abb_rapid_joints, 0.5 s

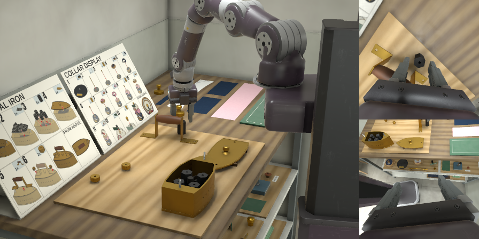R joints 9 38 -1 134 72 45 12, 352 -81 263, -1 68 -73, 100 1 -1, 94. L joints 39 79 -10 83 9 20 150, 463 499 69, 14 4 -99, 31 -95 0, 50. Torso joints 836. Base. Camera -1384 240 818, 92 13 -37, 14 -99 1
T_ROB_R: MoveAbsJ [8.8,38.0,-0.6,134.1,71.8,45.0,12.4], vmax, fine, tool0;
T_ROB_R: g_MoveTo 94.0;
T_ROB_L: MoveAbsJ [39.0,79.2,-9.9,82.6,9.3,20.4,150.5], vmax, fine, tool0;
T_ROB_L: g_MoveTo 49.8;
Set_torso [836.3];
Set_base [0.0,0.0,0.0];

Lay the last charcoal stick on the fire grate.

T_ROB_L: MoveAbsJ [38.8,81.9,-9.7,79.7,9.3,20.1,150.6], vmax, fine, tool0;
